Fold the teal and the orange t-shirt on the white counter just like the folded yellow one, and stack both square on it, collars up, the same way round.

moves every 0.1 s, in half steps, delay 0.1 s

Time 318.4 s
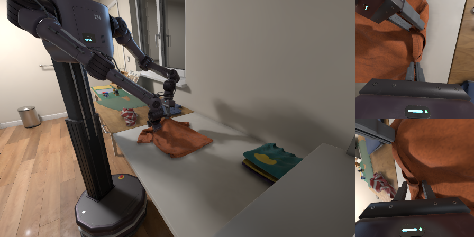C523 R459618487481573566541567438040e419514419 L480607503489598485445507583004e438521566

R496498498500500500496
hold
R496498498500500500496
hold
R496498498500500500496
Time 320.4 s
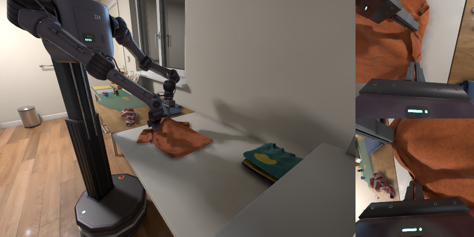C523 R459618487481573566541567438003e419514420 L480607503489598485445507583004e438521566

hold
R496498498500500500506
hold
hold
hold
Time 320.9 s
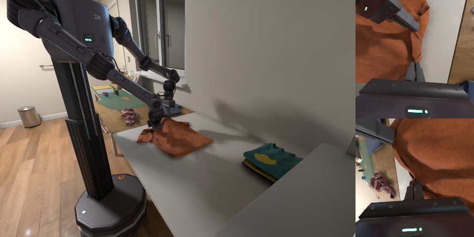C523 R459618487481572566541567438003e419514420 L480607503489598485445507583004e438521566

hold
hold
L498498498500500500531
hold
hold
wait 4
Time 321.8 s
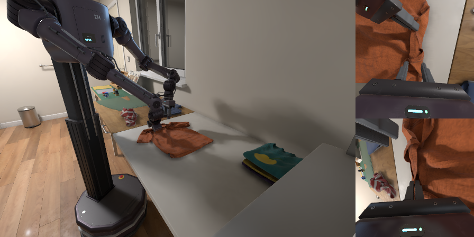C523 R459618487481572566541567438003e419514420 L480607503489598485445507583035e438521566

hold
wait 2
R494492501496500496500 L498506496
R492480503489500493500 L501520490502500502500
R492474503485500489500 L503520486
R494474503483500487500 L503508490502498502500
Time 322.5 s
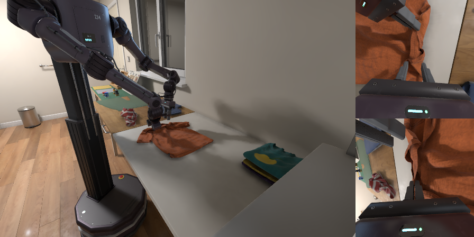C523 R458616487482576563543564436003e419513415 L480609502489598486445506583035e438522564

R492476505483500487500e510482473 L498494500
R493478507483502485500e510482481 L495478507502500500500e515484511
R493482509483502485500 L493470511e520474518
R495484507483500485500 L495470510e518476517
R495484507483500485500 L495472509e513480515
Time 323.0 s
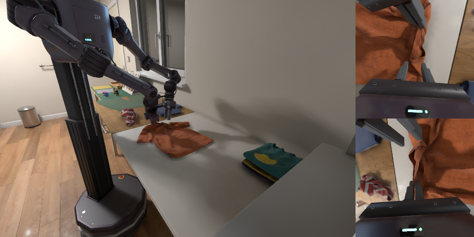C523 R457611489493587550549546426003e421509407 L480607502488598487444504583035e441519565

R495486507483500487500 L495472509e511480513
R493488507483500487500 L495472509e509480513
R495488507483500485500 L495472509e509480513
R493488509483500485500 L495472509e511480513
R493488509483500485500 L495472509e511478513
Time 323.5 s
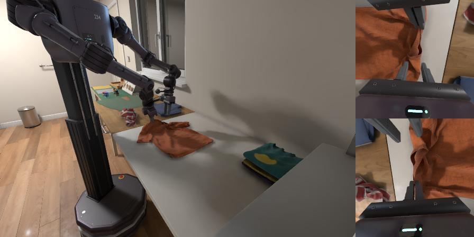C523 R456607491505594534554527420003e423506408 L479600505488598487444504583035e444513570

R495490507483500485500 L495474509e509478513
R495490507483502487500 L495474509e509478511
R494492505485500489500 L495478507e507484509
hold
hold
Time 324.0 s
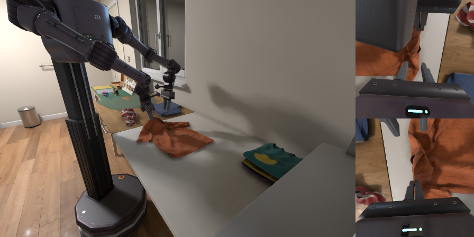C523 R455605493516597519555507417003e425504415 L479593507488598487444504583035e446507574

hold
hold
hold
R498500498 L496498500
hold
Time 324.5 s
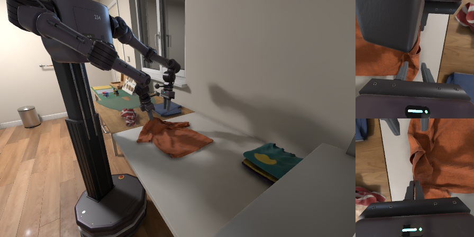C523 R455605493517597519556506417003e425504415 L479593507488598487444504583035e446507574

R498500498
hold
hold
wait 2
B497502500
B488508500
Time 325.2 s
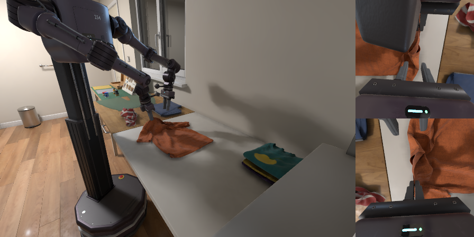C523 R455605493517597519556506417003e425504415 L479593507488598487444504583035e446507574

B477514500
B473516500
B479513501
hold
hold
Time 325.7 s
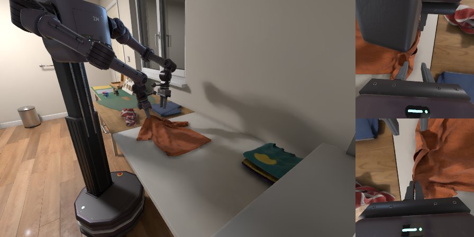C523 R448605504517597518556506417003e419504426 L471593518488598487444504583035e439507584

hold
hold
hold
hold
hold
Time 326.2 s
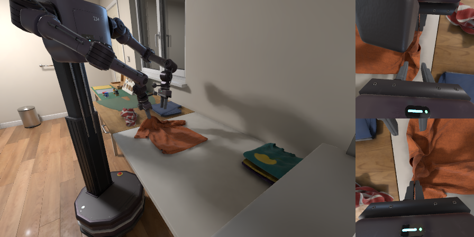C523 R450606501516597519556507417003e419504425 L473593515487598488444503583035e439507583

hold
hold
hold
R498498498 L498498498
L496498502
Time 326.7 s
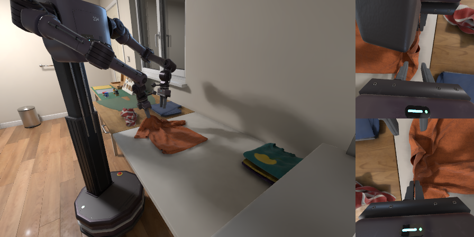C523 R449605503516597519556506417003e419504425 L472593517488598487444504583035e439507584

hold
hold
hold
hold
L507506483509500505506e527516465
